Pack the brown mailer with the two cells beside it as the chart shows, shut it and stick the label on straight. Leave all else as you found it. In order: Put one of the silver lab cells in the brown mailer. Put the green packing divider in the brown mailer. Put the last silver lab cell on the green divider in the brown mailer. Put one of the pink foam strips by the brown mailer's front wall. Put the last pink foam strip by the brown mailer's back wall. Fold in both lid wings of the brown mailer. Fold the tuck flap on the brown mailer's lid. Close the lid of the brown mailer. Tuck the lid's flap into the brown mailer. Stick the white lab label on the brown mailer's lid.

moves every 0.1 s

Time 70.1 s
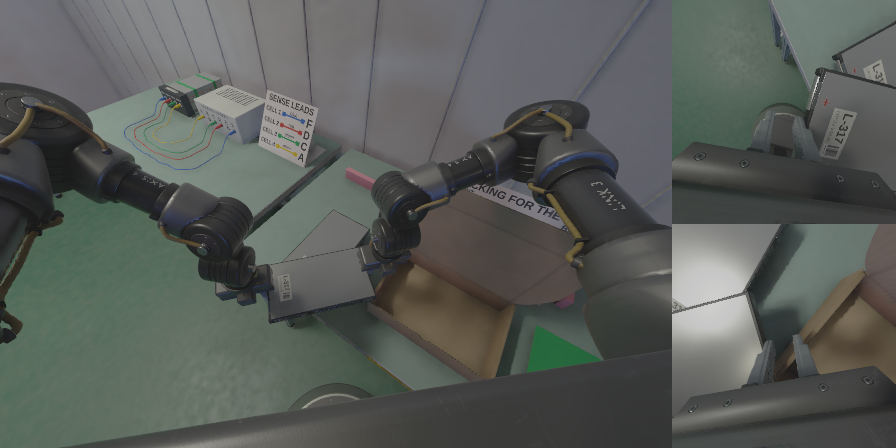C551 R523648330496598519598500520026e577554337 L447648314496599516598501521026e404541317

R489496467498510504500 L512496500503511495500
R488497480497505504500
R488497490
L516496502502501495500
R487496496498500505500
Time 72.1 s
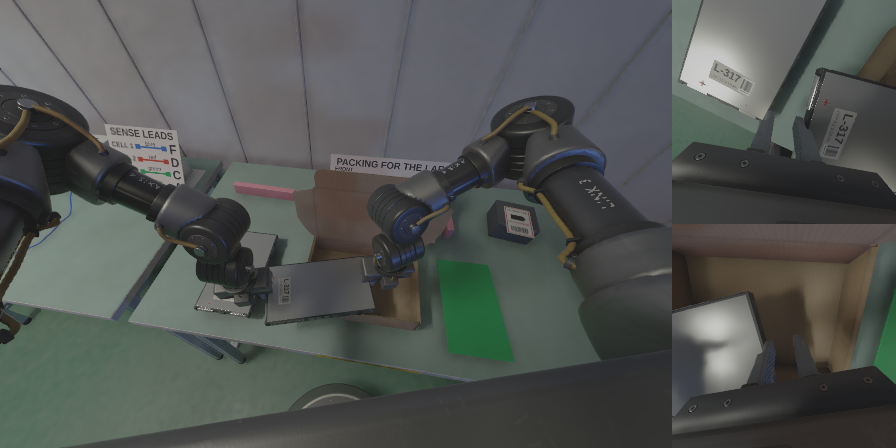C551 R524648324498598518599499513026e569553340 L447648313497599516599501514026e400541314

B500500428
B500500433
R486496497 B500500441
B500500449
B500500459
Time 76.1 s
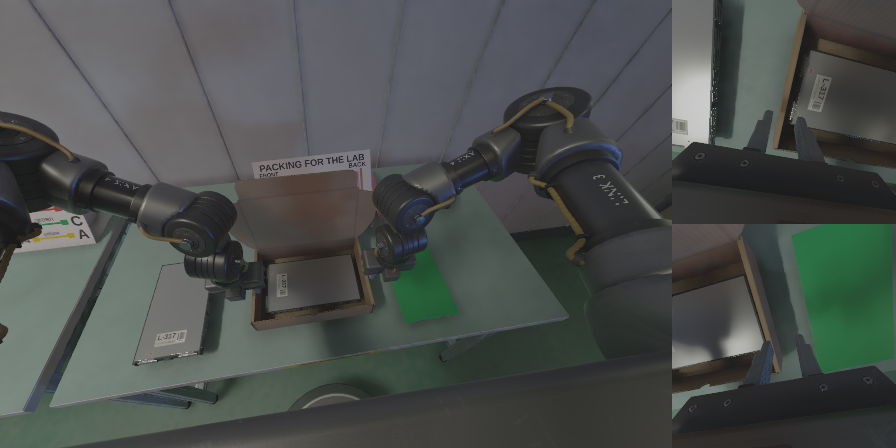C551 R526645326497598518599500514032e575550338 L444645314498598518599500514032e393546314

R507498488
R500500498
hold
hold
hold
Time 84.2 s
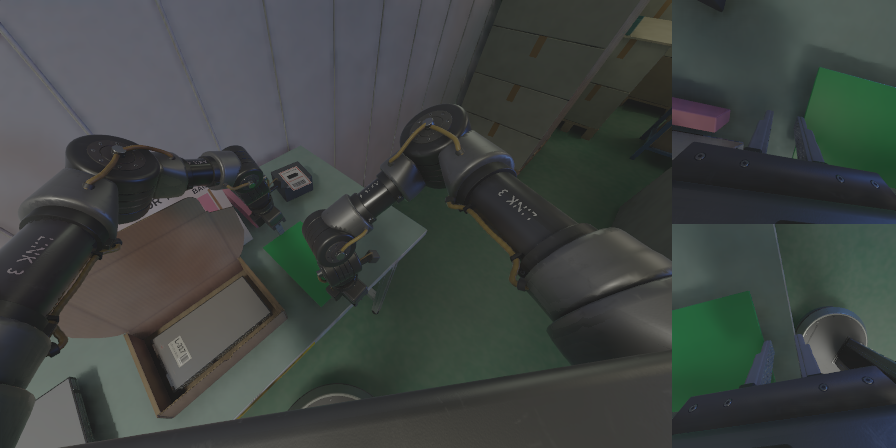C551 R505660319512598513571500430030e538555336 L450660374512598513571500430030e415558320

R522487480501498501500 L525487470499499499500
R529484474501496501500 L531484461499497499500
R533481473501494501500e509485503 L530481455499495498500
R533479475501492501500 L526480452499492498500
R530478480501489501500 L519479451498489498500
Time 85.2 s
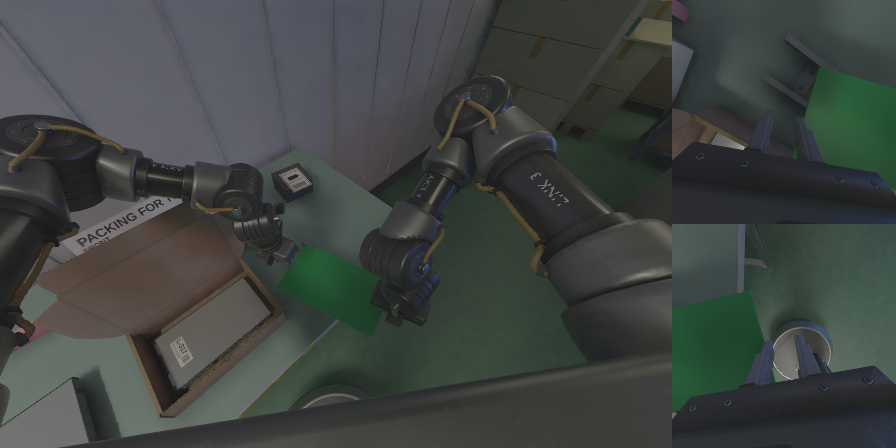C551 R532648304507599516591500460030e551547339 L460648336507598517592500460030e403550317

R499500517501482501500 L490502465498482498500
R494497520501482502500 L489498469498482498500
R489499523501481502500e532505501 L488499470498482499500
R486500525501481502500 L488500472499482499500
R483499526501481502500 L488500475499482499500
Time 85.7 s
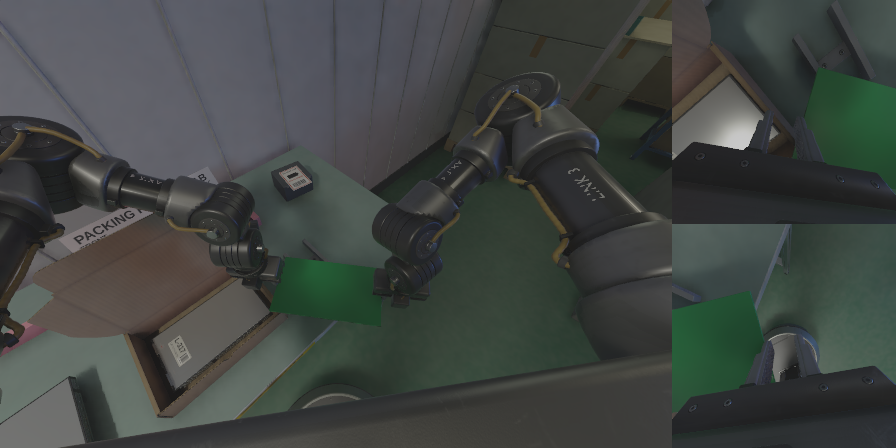C551 R531647314502599516600499490030e566546339 L453646321502598518600500491030e398549316

R480499527501482502500 L489499477499483498500
R480499523501485502500 L491499481499486498500
R483499517501489502500 L494500486499489498500
R488499509501493503500
hold
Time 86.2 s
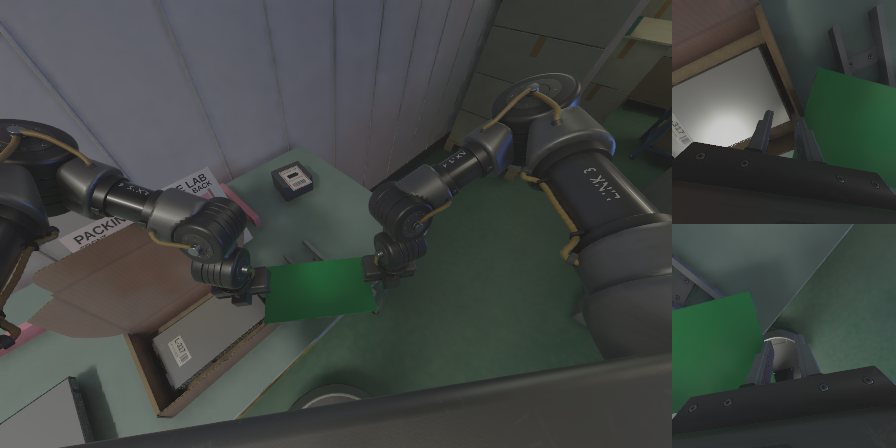C551 R525646324498599517599499513030e571546339 L447646313498598518599500513030e397550315

L505499500500500499500
hold
hold
hold
B500500503
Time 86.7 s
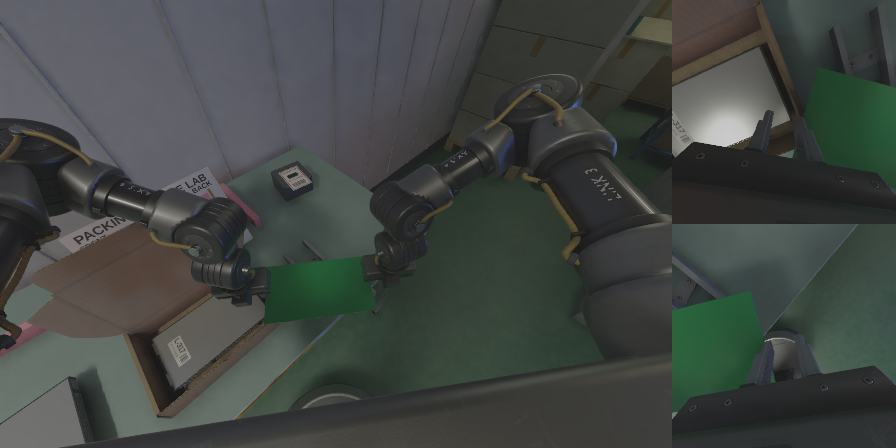C551 R525647324497598517599500514030e571546338 L447646313497598518599500513030e397550315

B500500512
L505499500500500498500 B500500525
L503500499e499498500 B500500539
R493498499 B500500550
L502499500500500498500 B500500559
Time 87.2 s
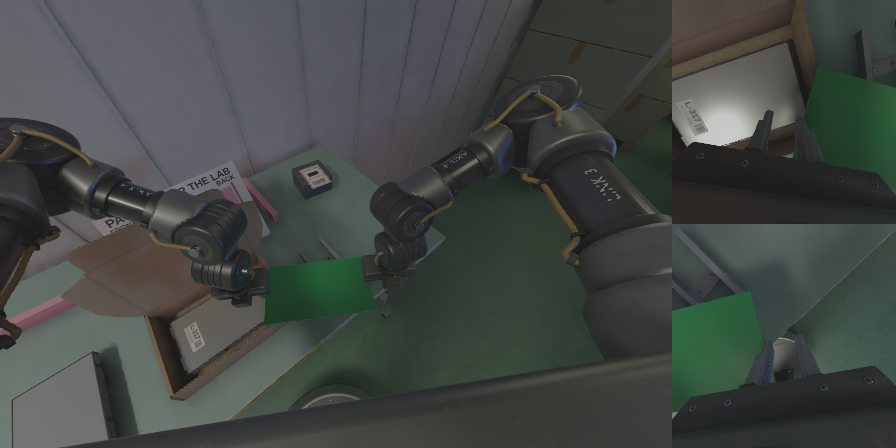C551 R524647324497598517599500514030e571547338 L446647313497598518599500513030e397550315

R494499499 L503499500 B500500567
B500500572
R495499499 B500500575
B500500574
B500500573
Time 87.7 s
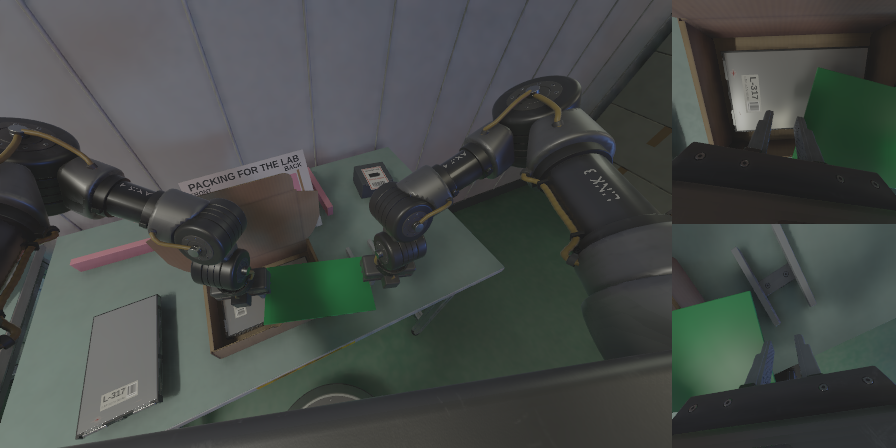C551 R524647324497598517599500514030e571547338 L446647313498598518599500514030e397549315

B500500569
B500500561
B500500551
B500500541
R497499499 B500500528
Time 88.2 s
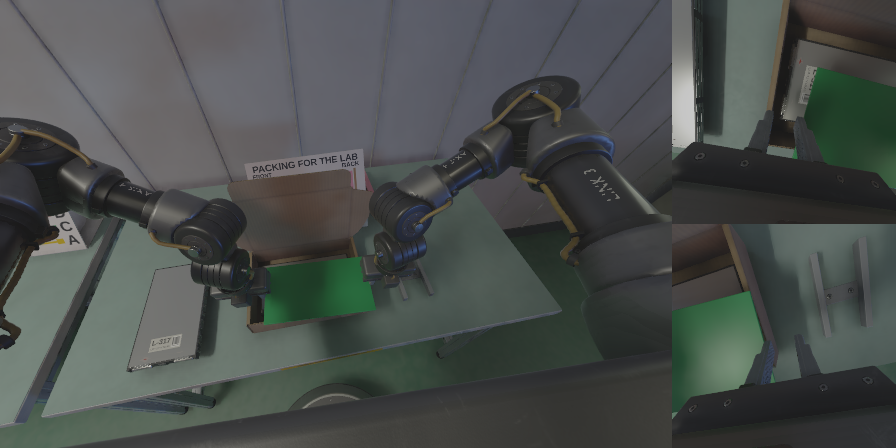C551 R524647324497598517599500514030e571547339 L447647313498598518599500514030e397549315

B500500515
R498499499 L507499501
hold
hold
hold
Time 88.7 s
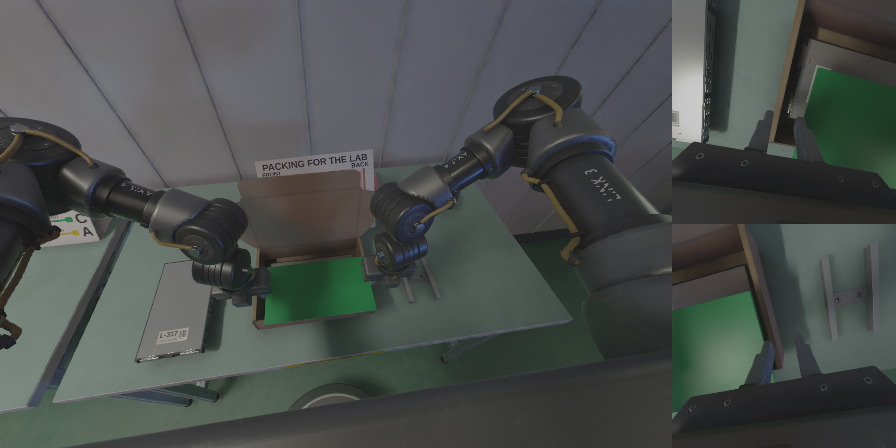C551 R524647324497598517599500514030e571547338 L447647313498598518599500514030e397549315

R494499499500500501500
hold
hold
hold
R489500516 L497500517
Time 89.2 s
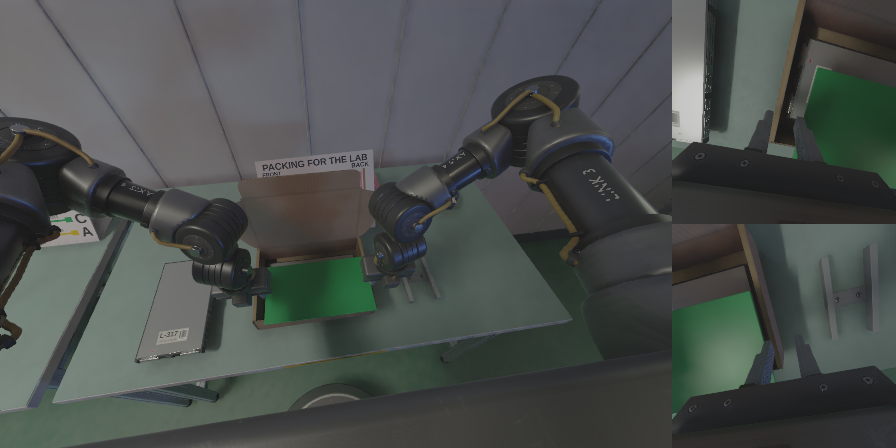C551 R525647324498598517599500513030e570547338 L447647313498598518599500514030e397549315

R482501532 L490502533
R479503535 L488504536
R482507527 L491508529
R488518515 L497518516
R494528505 L503528506
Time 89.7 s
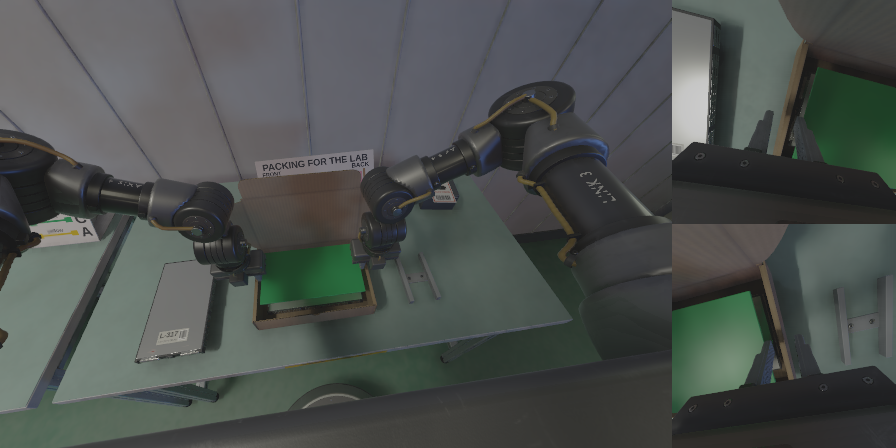C551 R519651337498599517599499513030e570550338 L441651326498598517599500514030e390552312

R496532499 L505532500
R496529499 L505529500
R495521499e498515499 L504520501e502514499
R495512499 L503512501e502506500
R496504499 L503504500e500501500
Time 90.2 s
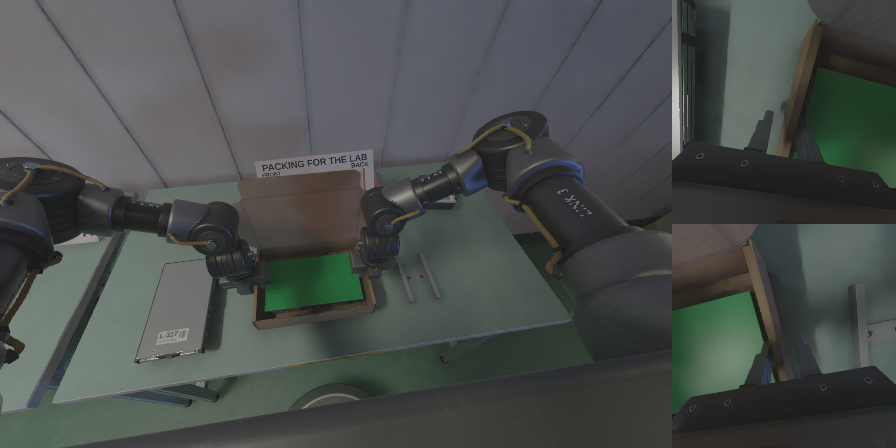C551 R519663337498599517599500513030e569559338 L441663326498598517599500514030e391561311

R499500498 L502501499500500499500e501500500
R501499499500499501500 L501499500500500500500e500500500
R501499500 L499499500
R501496500500500500500 L498496500
R500489500 L498490500
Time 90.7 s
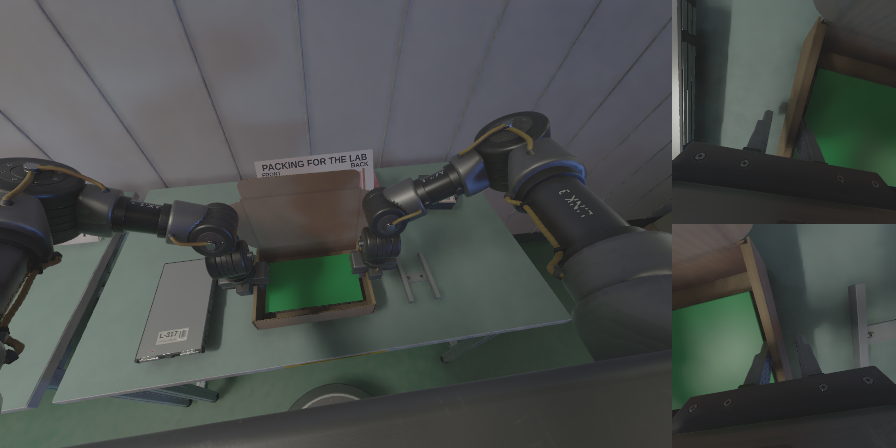C551 R519663337497598517599500514032e570559338 L440663326498598517599500514032e390561311

R500474500 L500474500
R501462499 L501461498
R505462492 L503462491
R510471482 L505471482
R516481470 L509481470
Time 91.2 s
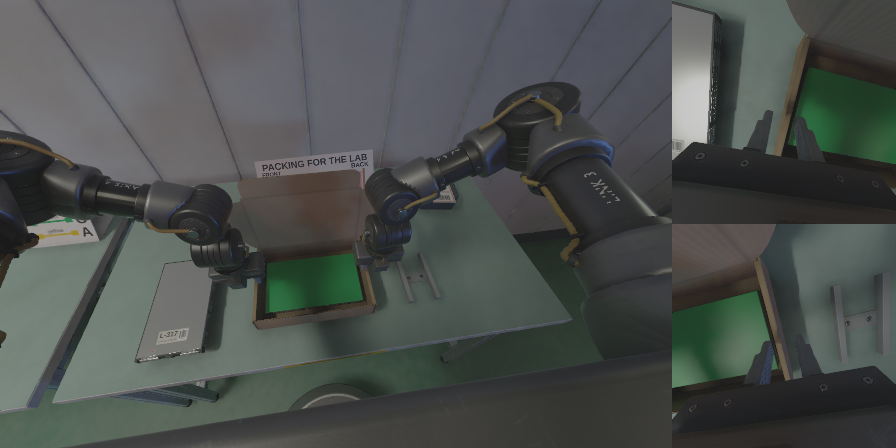C551 R521648334497598517599500514032e572548338 L441648323498598518599500514032e389550312

R520488464e505495500 L512488463e517490508
R515494474e501493500 L509494473
R507498488
L500500499
R499501500
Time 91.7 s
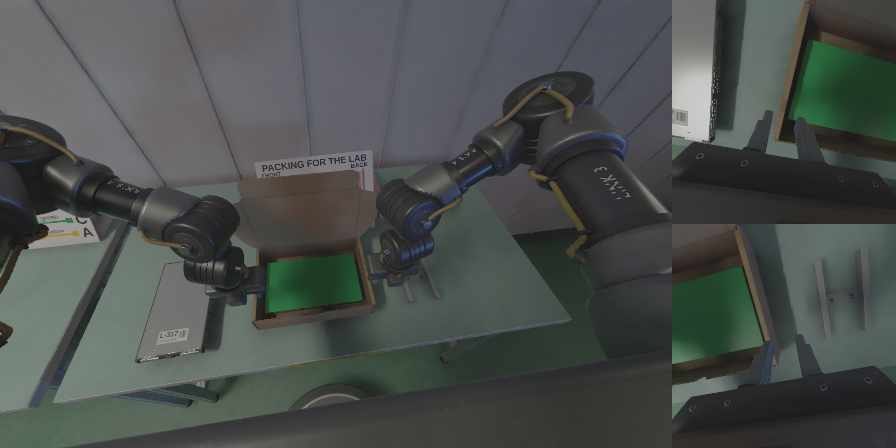C551 R527645324497598517599500514032e573545338 L444645313498598518599500514032e394548314

L499500500
hold
B500500501
B500500506
B500500516
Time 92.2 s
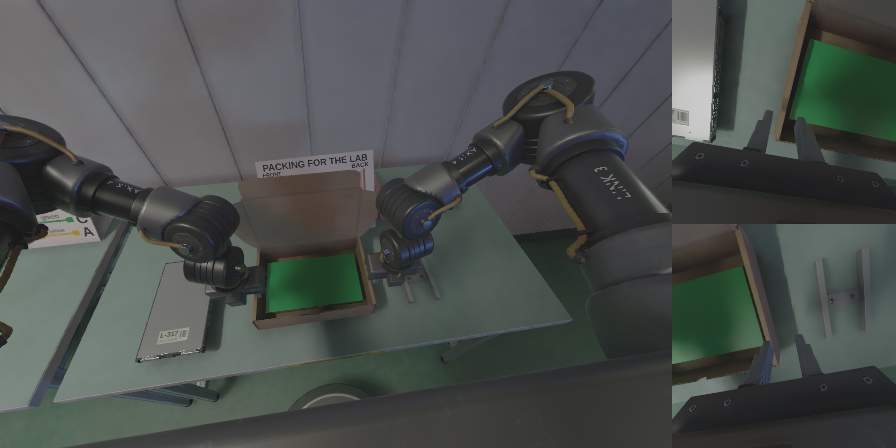C551 R527645324497598517599500514032e573545338 L444645313498598517599500514032e394548314

B500500528
R498500500 B500500539
L498500499 B500500549
R498500500 B500500558
L499500499 B500500565
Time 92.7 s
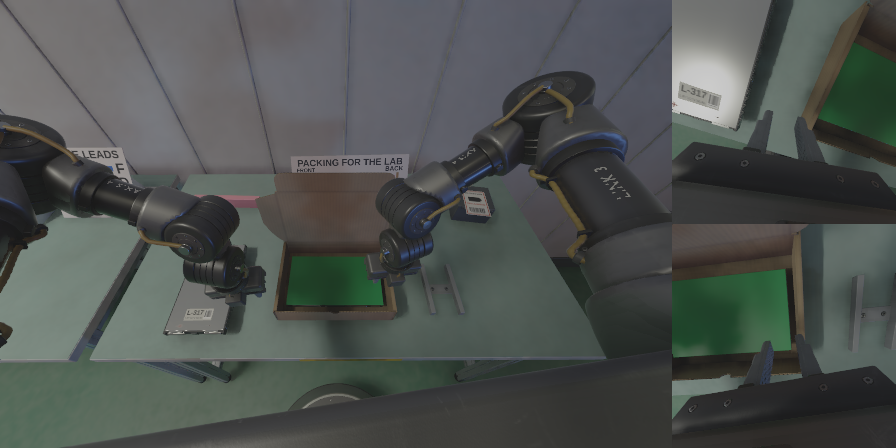C551 R526645324497598517599500514032e573545338 L444645313498598517599500514032e394548314

B500500570
B500500574
B500500578
R499499499 B500500577
B500500576
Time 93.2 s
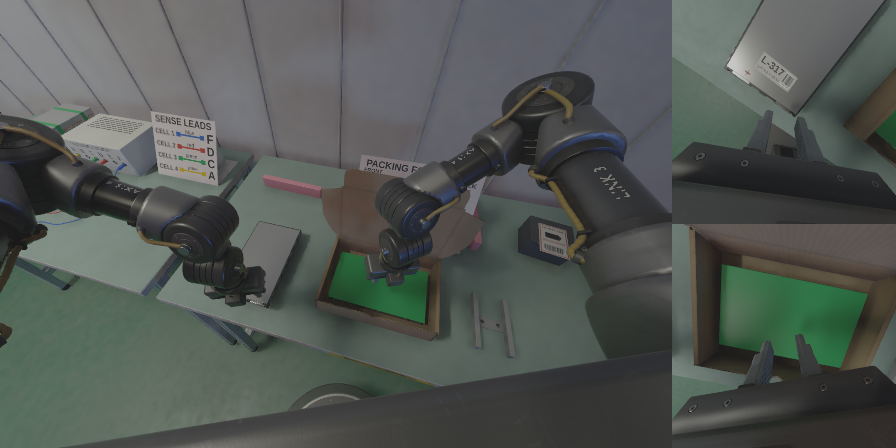C551 R526645324497599517599500514032e573545338 L444645313498598517599500514032e394548314

B500500574
B500500569
R501500500 B500500562
B500500554
B500500545
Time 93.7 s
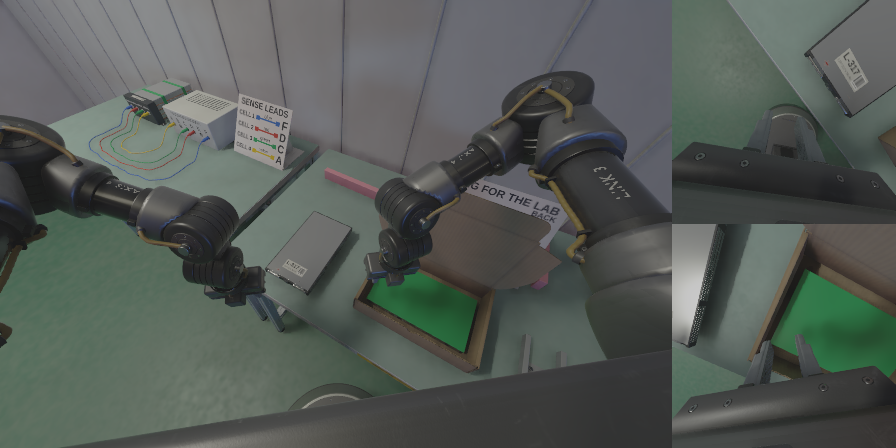C551 R526645324498598517599500514032e574545338 L444645313498598517599500514032e394548314

B500500535
B500500525
R502500499 B500500513
L502500501
hold
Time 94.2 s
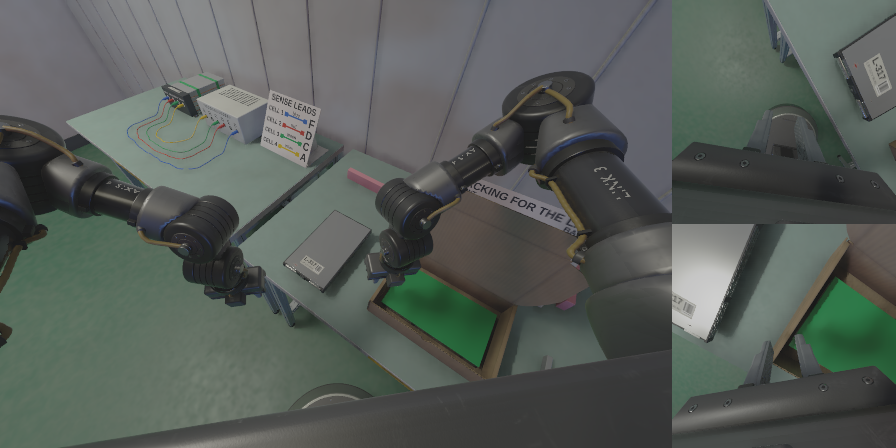C551 R527645324498598517599500514032e574545338 L444645313498598517599500514032e395548314

hold
hold
hold
R496500509500497500500 L497500500500497500500
R492500519500493500500 L495500500500493500500
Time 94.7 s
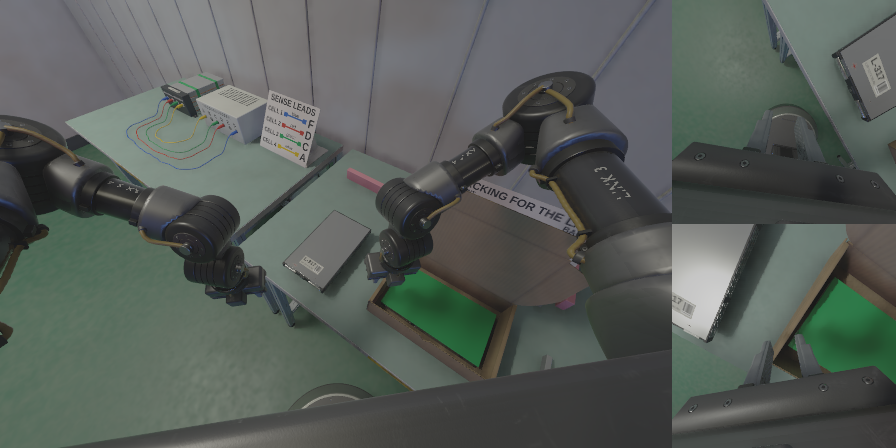C551 R526645325497598517599500515032e574545338 L444645313498598517599500515032e395548314

R488500532500489500500 L494500501500489500500
R485500541500486500500 L495500502500486500500
R484499547500484500500 L497500503500484500500
R485499548500484500500e499496500 L501500503500484500500
R487499548500484501500e494497501 L505500504500484500500
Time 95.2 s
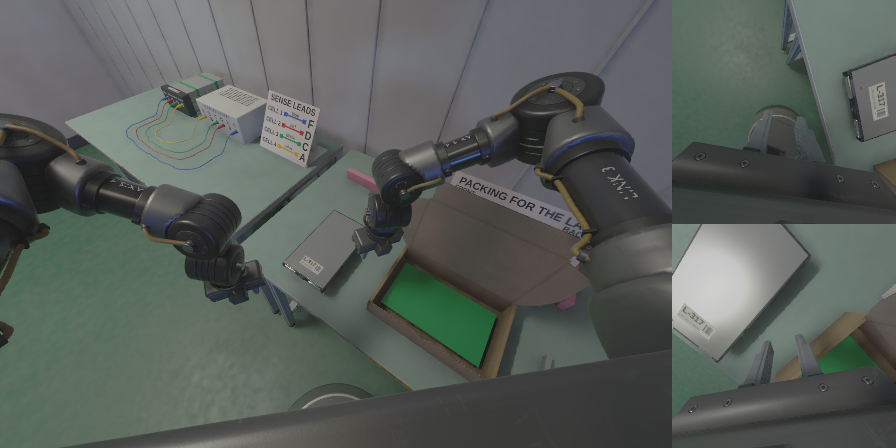C551 R519645345494599515592500538032e576545338 L442645314494598516592500538032e396548314

R489500548501483501500e493498501 L509500506500484500500
R491503549501483500500 L515502507500483500500e525495509
R493505549501483500500 L519505509500483500500e531493510
R494507549500484501500 L523507511500484500500e535495510
R496508549500483501500 L527508512500484500500
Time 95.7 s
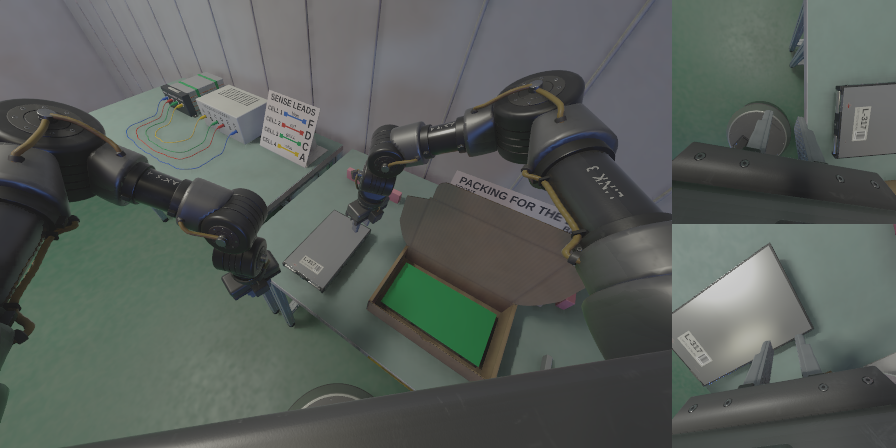C551 R514647370489599513578501563032e569546339 L450647318489598514577500563032e408545319

R499507549501483500500 L531507514500484500500
R501507547501484500500 L534507514500484500500
R501505539501487500500 L531505513500486500500
R502504529501490500500e479516500 L525504510500490500500
R501502515501494500500 L513502506500495500500
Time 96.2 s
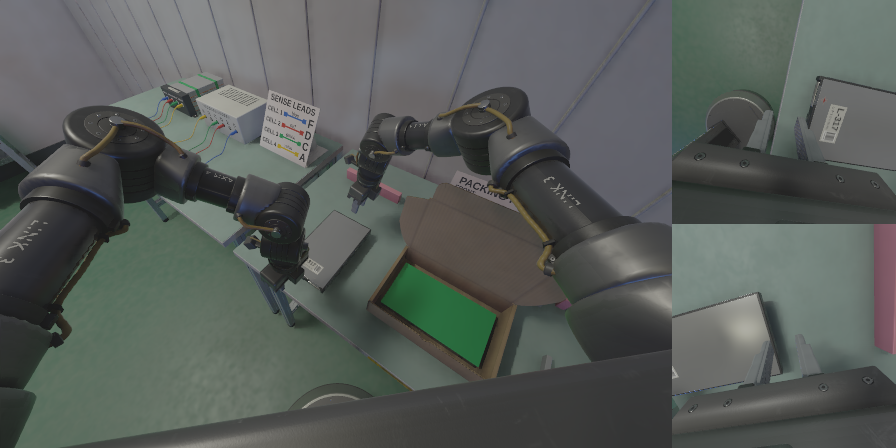C551 R514650391486598510559501580032e557552339 L465650324486598510559500580032e424550321

R501501505 L505501502
hold
hold
hold
hold
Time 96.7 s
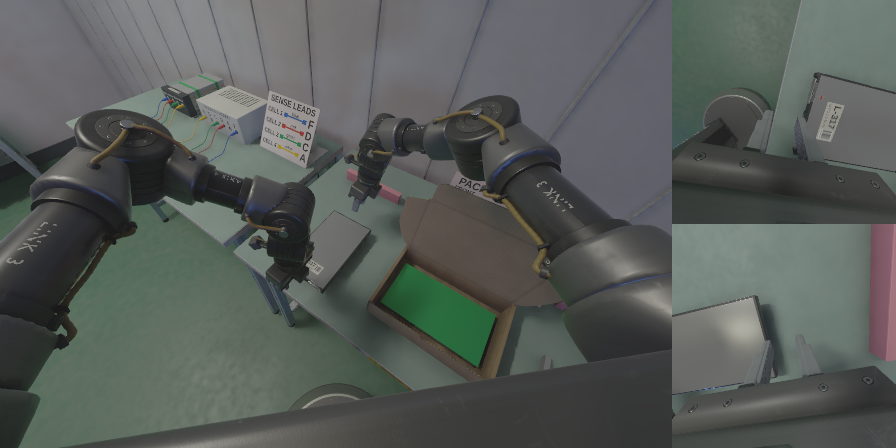C551 R515651393486598510558500582032e556554339 L466651325486598510558500581032e426550322

R500500500
R499500501 L498500501
hold
hold
hold
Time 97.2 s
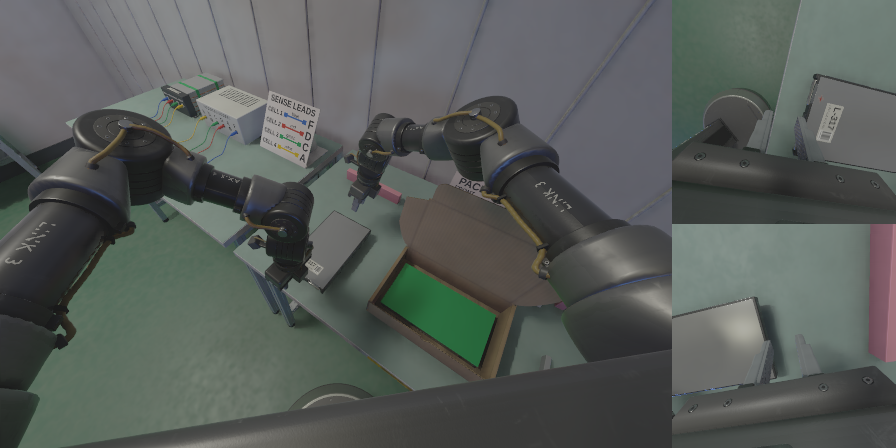C551 R514651393486598510558500582032e555554339 L466651325486598510558500581032e425550321

hold
R500516499 L501515501
R499530499 L502529502
R499533499 L501533502
R499523500 L501524502
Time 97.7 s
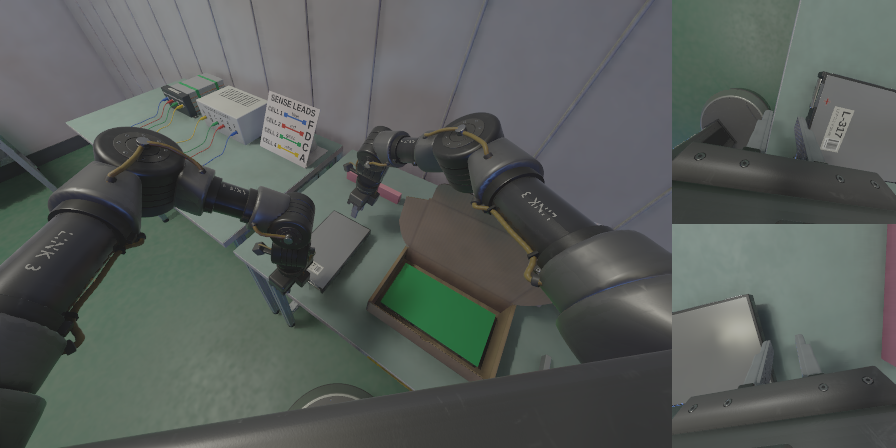C551 R514660393486598510558500582032e552561338 L466660326486598510558500581032e426558321

R499513499 L501513501
R498505497500500500500 L502505501
R496501493499500500500 L504501505501500499500
R493501490498500501500 L506500509502500498500
R492500490498500502500 L507500510502499498500
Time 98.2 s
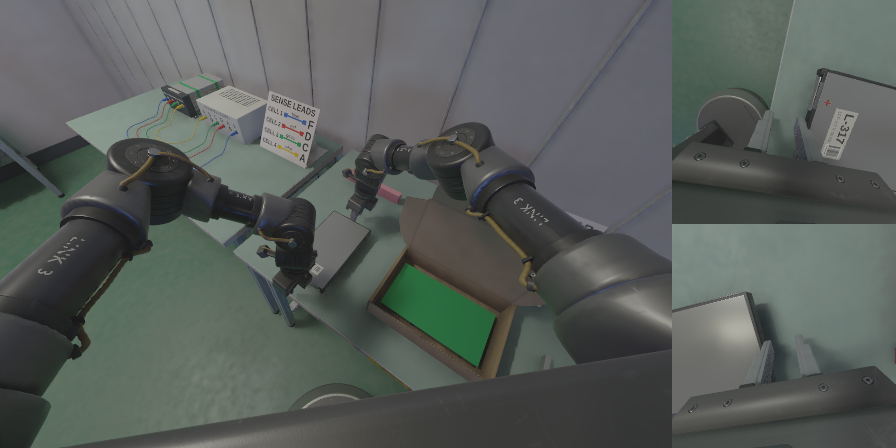C551 R513663391486599510558501581030e551564337 L467664328486598511559499581029e427561321

R490500488497499502500 L508500512503499498500
R489499488 L508498512
R489497489 L508495511
R489491489 L508488511
R489484487496499503500 L508480510
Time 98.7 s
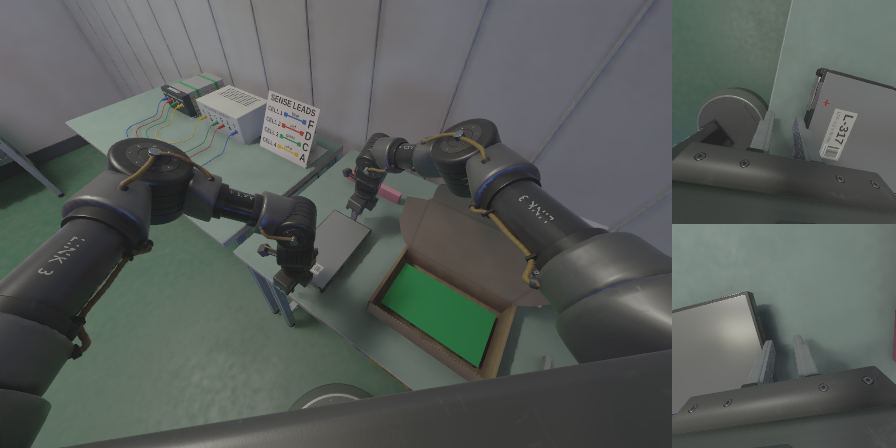C551 R514662391486599510559500581027e553562337 L468663328486599510558500581027e428560320

R487479480496500503500 L504475504504501497500e495479502
R485478471496501503500 L499474498504503497500
R486476460496505503500 L492473493504507497500
R490475451496510504500 L488472491504511497500
R494479444496513504500 L487476491504514497500
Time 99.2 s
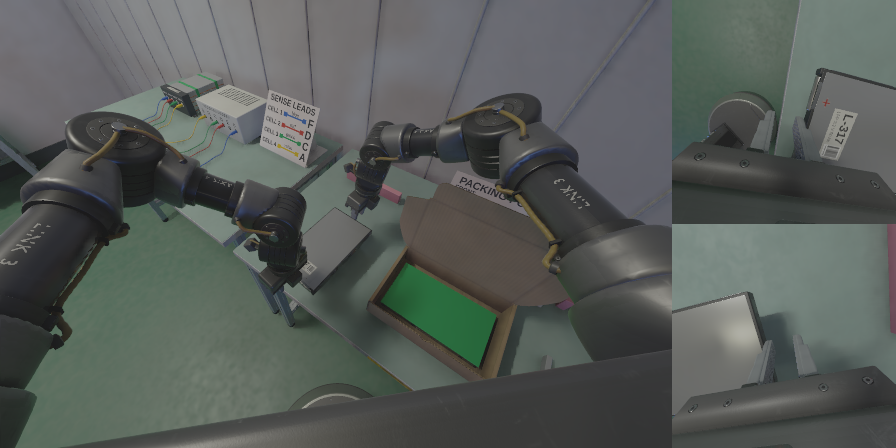C551 R514651381488599512567499574027e564552338 L462652323487599511566500575027e421550321

R496484443496514504500 L490482492504516497500
R497491442496515504500 L492488494504517497500
R497495442497516504500e521499497 L494493496504518496500
R497497442497516504500e516499498 L496495497503518496500
R496497443497517504500 L498495498503518496500
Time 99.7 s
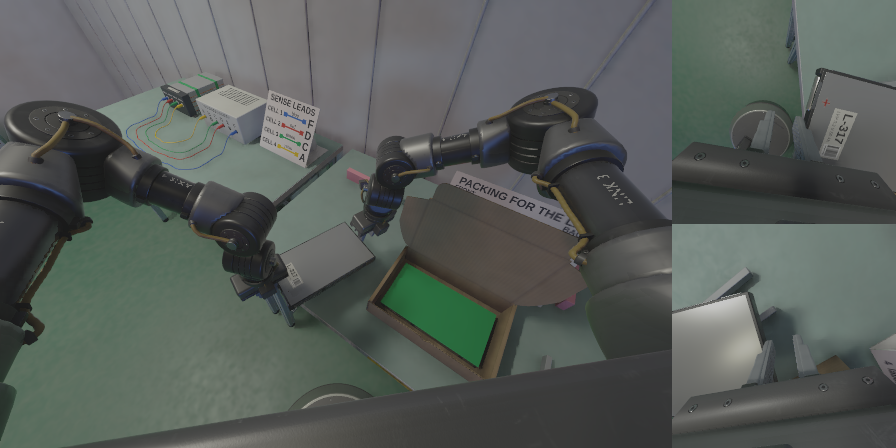C551 R519648357491598516586499551026e578549337 L452648316491599514585500552027e409546319

R495497443496517504500 L501495498503518496500
R494496444497517505500 L504495499504518496500
R493497445497516505500 L506496499504518496500e487497496
R492497447497516505500 L508496499503517495500
R490496455497514504500 L510496500503514495500
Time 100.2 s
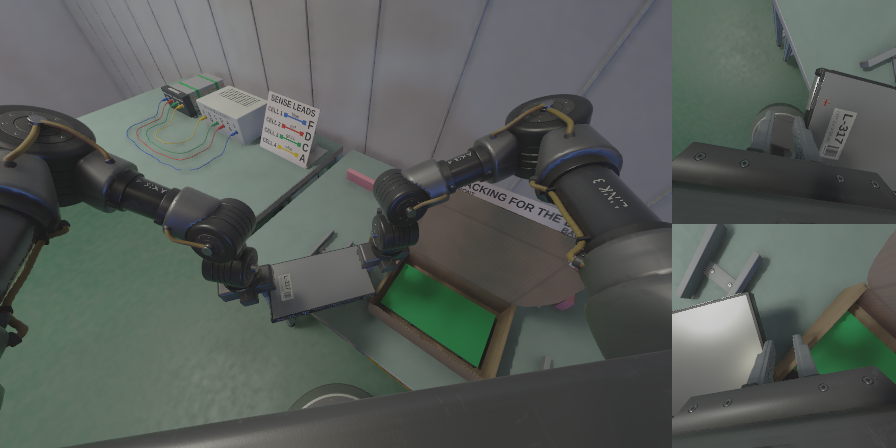C551 R523649332496598518597500523026e577553337 L447650314495599515597501524026e401547316

R489497465497510504500 L511497500503511495500
R487496480498505505500 L513495502
L514495502503503495500
hold
hold
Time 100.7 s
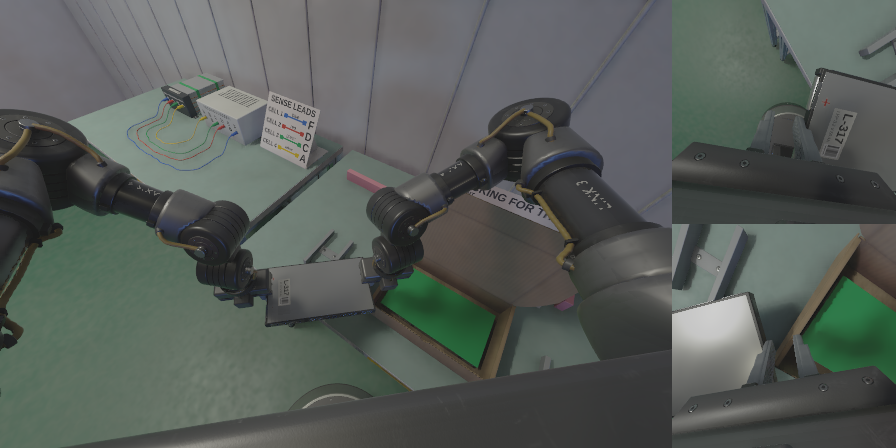C551 R524649324498598519599500513027e572554338 L447650313497599516599501514027e399548316

hold
hold
B500500498
B500500490
B500500478
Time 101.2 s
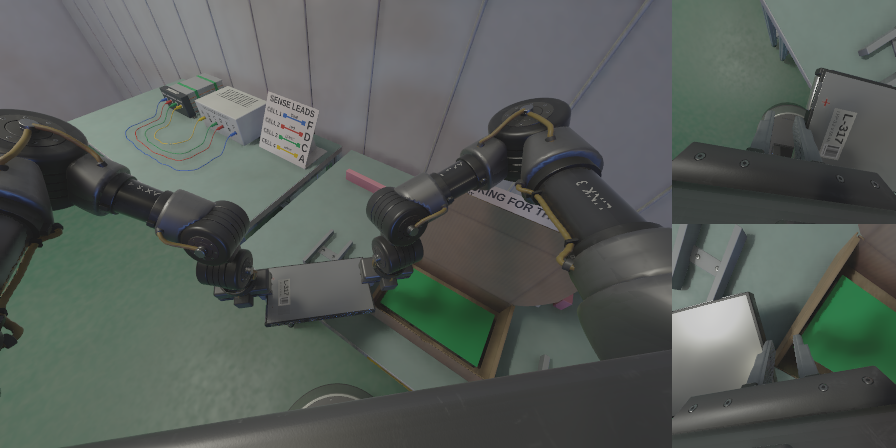C551 R524649324498598518599500514027e573554338 L447650313497599516599501514027e400548316

R488496497498500505500 L517495503 B500500466
B500500456
R489497496 B500500446
B500500438
R487496496 L516496502 B500500432
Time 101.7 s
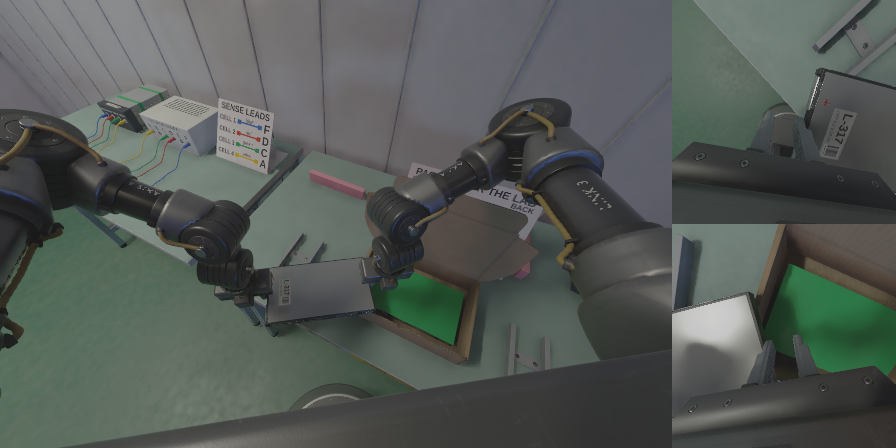C551 R524650324498598518599499513027e572554338 L447650313497599516599501514027e400547316

B500500427
B500500424
R487496496 B500500422
B500500424
B500500425
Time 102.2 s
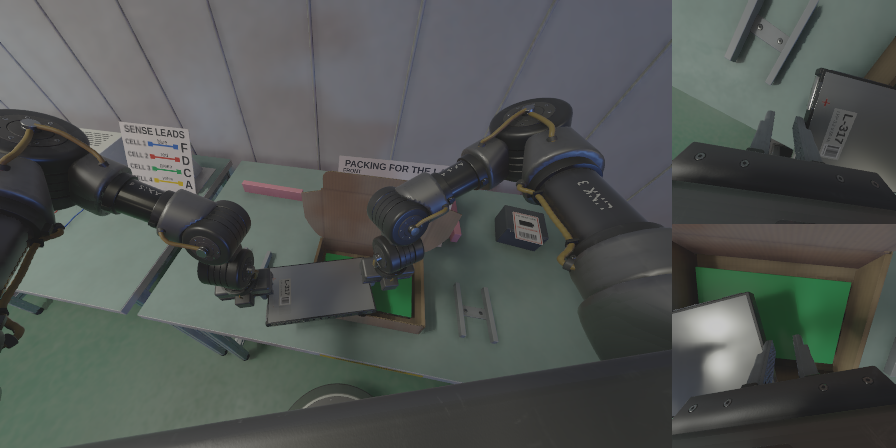C551 R524649324498598518599500513027e572554338 L447650313497599516599501514027e400548316

B500500429
B500500436
B500500443
R485496496 B500500452
B500500461
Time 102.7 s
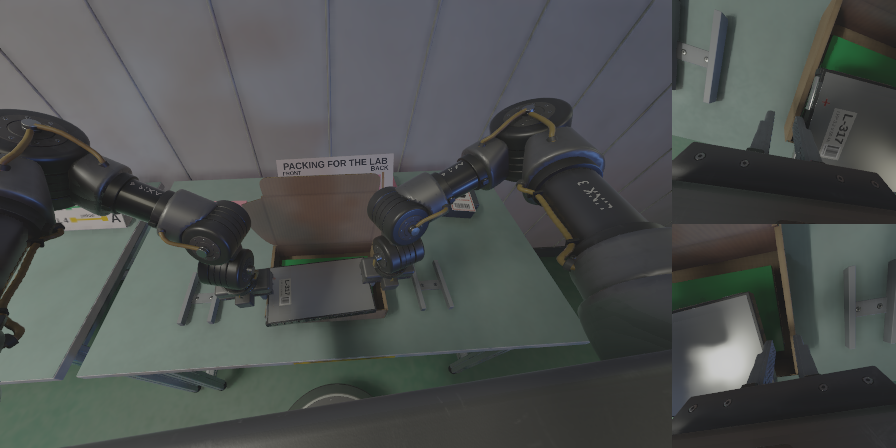C551 R524649324498598518599500513026e572554338 L447650313497599516599501514027e400548316

L513495502 B500500472
R484496497 B500500483
L512496501
hold
hold
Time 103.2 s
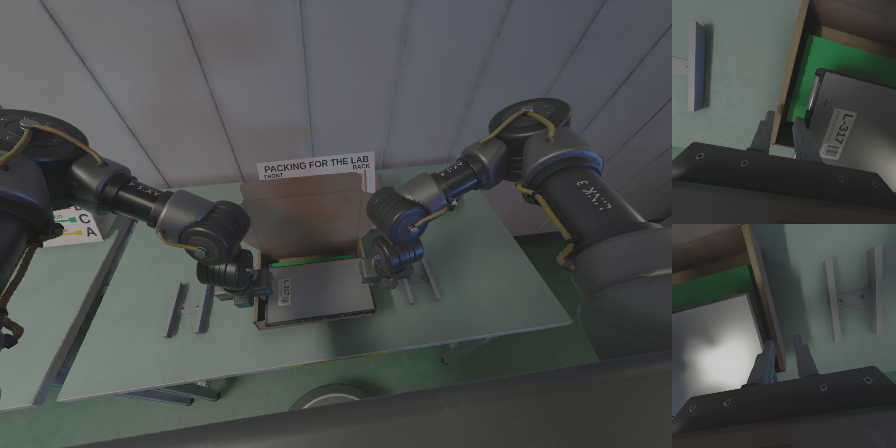C551 R524650324498598518599500513027e572554338 L447650313497599516599501514027e399548316

hold
hold
R482497513 L511496519
R477498528 L506497535
R475500533 L503500539
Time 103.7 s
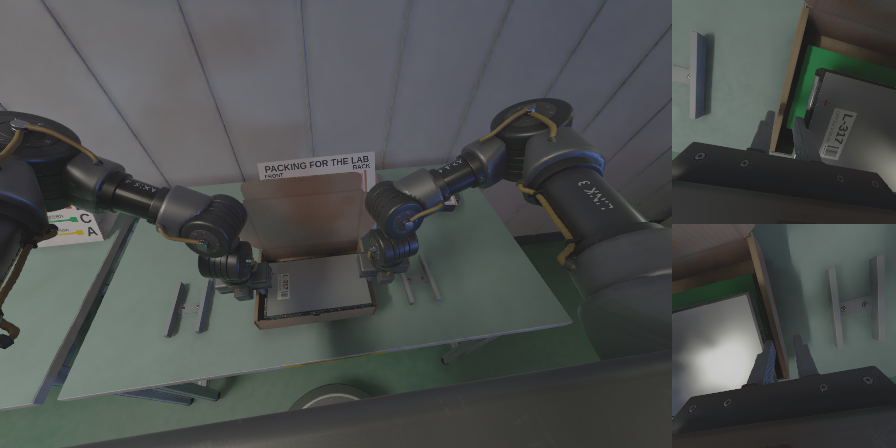C551 R522650330498598518599499513026e573554338 L445650319497599516599501514027e396548315

R477504525 L505504531
R481515512 L510515518
R485524502 L514523507
R487525496 L516524501
R486518497 L515518502
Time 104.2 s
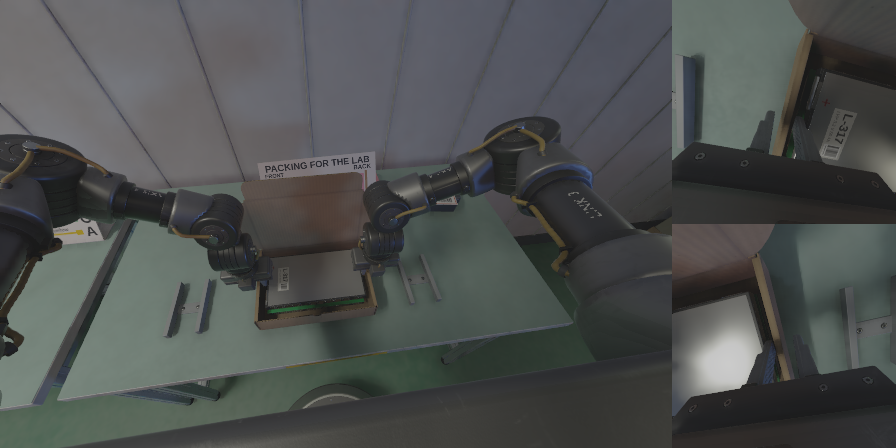C551 R520660337498598517599499513027e573562337 L443660327497599516599501514027e395556314

R486511497 L514511502
R486506497 L513506502
R490501497499500504500 L510501501502501496500e500500500
R495501498499500502500 L506500500501501497500
R499501499 L502500500501500499500
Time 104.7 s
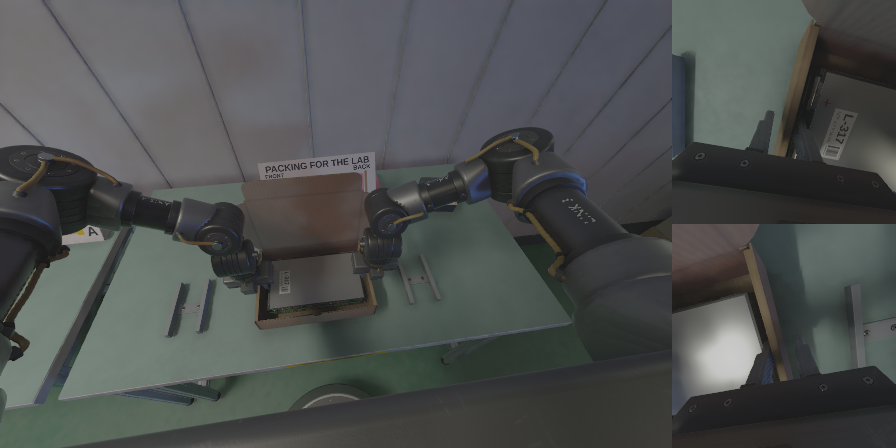C551 R520664337498598518599500512029e573565337 L442664327498598517599500513029e395558314

R502500499499499501500 L498499500
R502497499 L498496500500500499500
R501491499 L499490500
R500477500500500500500e499480503 L500477499500500500500
R501466499 L500466498
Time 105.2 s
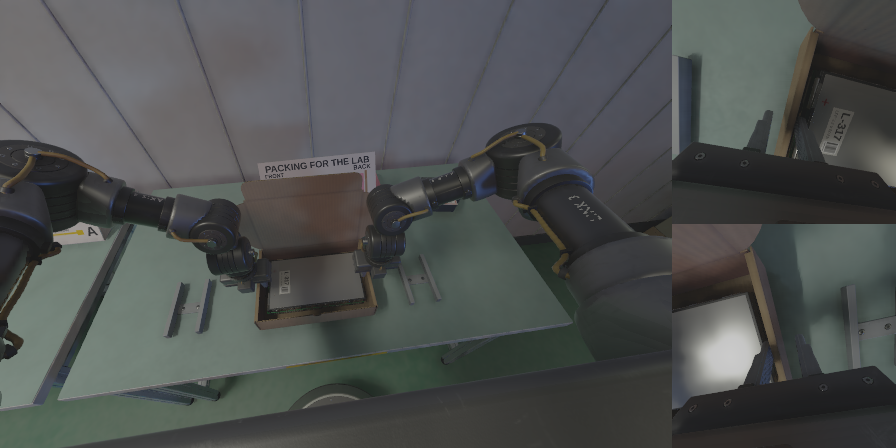C551 R521660337497598517599500513032e575561337 L442660327498598517599500513032e393555313

R504465493 L501465492
R508473484 L502473482
R512482472 L505482469
R514488465500499500500 L507488462
R511494474 L505494473
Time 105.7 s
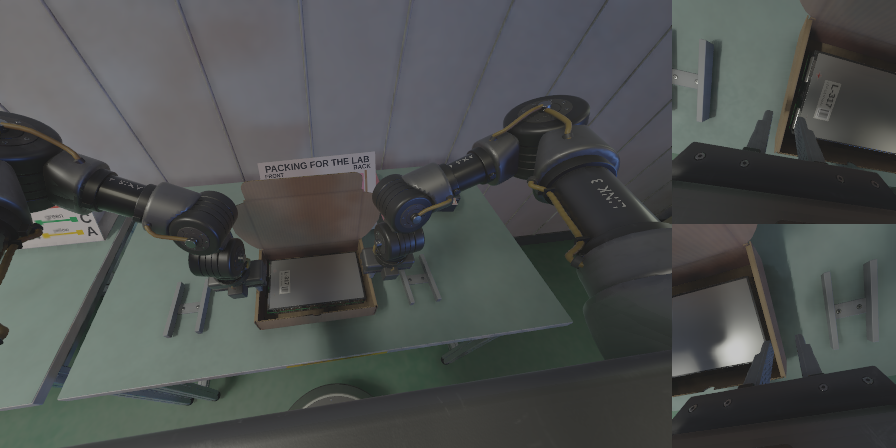C551 R525647327497598517599501513032e577552337 L444647316498598518599500513032e394546314

R505498489 L502498489
hold
hold
hold
R508499511500500500518
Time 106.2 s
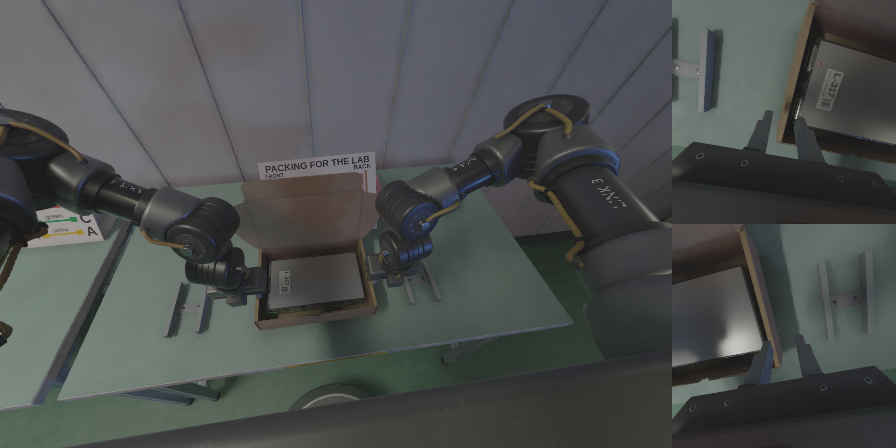C551 R527647324497598517599500514032e577552337 L444647313498598517599500513032e396546314

R517498524
R526500537501500500500e538495490
R531504543502500500500e543498488 Le503497500
R534507547502500501500e542500485
R533508547502499501500
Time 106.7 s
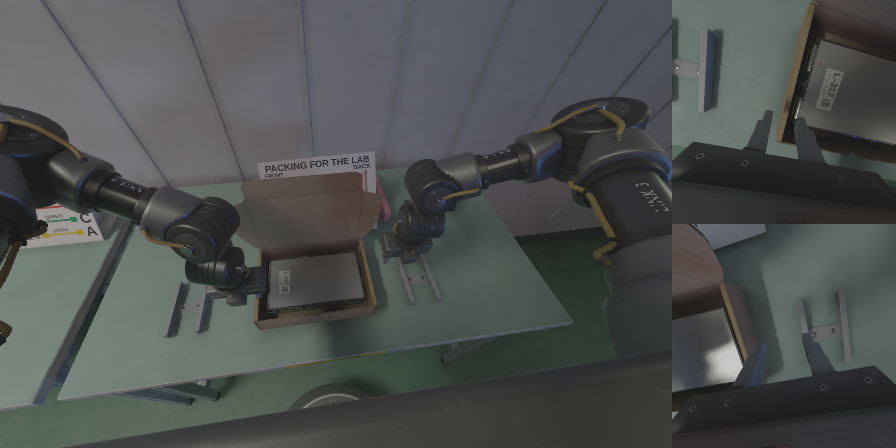C551 R539648342497598519599500514050e595552333 L444647313498598517599500513032e396545314

R531508548503499500500 L500500499
R527509549503499500500
R520507553503500500500
R512506556503500501500
R500504557
